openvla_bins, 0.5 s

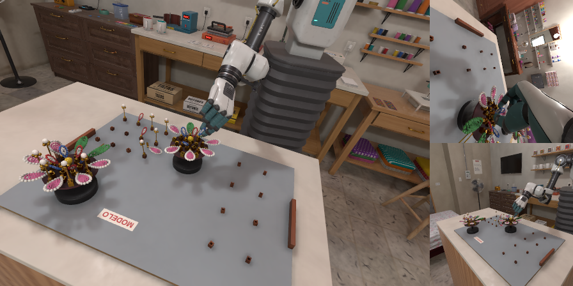R -27 -36 602, -64 69 34, 21 59 -78, 5, tips 15 32 124, 15 61 125, 7 44 71, -10 41 63, -21 40 57. Base. Camera 475, 16 -78 -60

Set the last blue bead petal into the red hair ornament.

127 130 130 130 128 129 3 128 128 128 128 128 128 128 128 128 128 128 128 128 128 128 128 128 128
